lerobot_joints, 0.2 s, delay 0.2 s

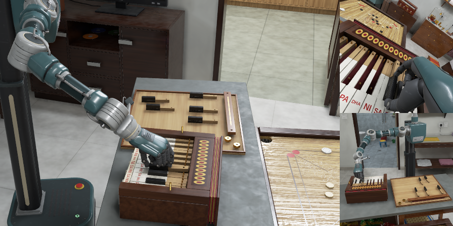R joints 47 92 -74 62 140 -30 -37, 440 -688 127, 15 10 -98, 94 -31 11, 35, tips 16 11 125, 19 79 125, 6 43 74, -10 40 66, -21 39 60. Torso joints 729. Base. Camera 310 -1855 960, 12 86 -49, 99 -12 2
{"j1.pos": 46.8, "j2.pos": 92.1, "j3.pos": -73.9, "j4.pos": 61.7, "j5.pos": 139.6, "j6.pos": -30.3, "j7.pos": -37.4, "grip.pos": 36, "thumb_x.pos": 16.0, "thumb_y.pos": 11.4, "thumb_z.pos": 124.6, "index_x.pos": 19.4, "index_y.pos": 79.3, "index_z.pos": 125.4, "middle_x.pos": 5.9, "middle_y.pos": 43.3, "middle_z.pos": 74.4, "ring_x.pos": -9.8, "ring_y.pos": 40.0, "ring_z.pos": 66.0, "little_x.pos": -21.4, "little_y.pos": 39.0, "little_z.pos": 59.6, "t1.pos": 728.6, "forward.pos": 0.0, "left.pos": 0.0, "turn_left.pos": 0.0}

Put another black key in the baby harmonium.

{"j1.pos": 46.8, "j2.pos": 91.6, "j3.pos": -70.6, "j4.pos": 65.6, "j5.pos": 115.1, "j6.pos": -30.7, "j7.pos": -17.3, "grip.pos": 20, "thumb_x.pos": 16.8, "thumb_y.pos": 22.3, "thumb_z.pos": 123.6, "index_x.pos": 19.3, "index_y.pos": 66.2, "index_z.pos": 123.6, "middle_x.pos": 6.0, "middle_y.pos": 43.7, "middle_z.pos": 73.9, "ring_x.pos": -9.8, "ring_y.pos": 40.0, "ring_z.pos": 66.0, "little_x.pos": -21.2, "little_y.pos": 39.0, "little_z.pos": 59.7, "t1.pos": 728.5, "forward.pos": 0.0, "left.pos": 0.0, "turn_left.pos": 0.0}
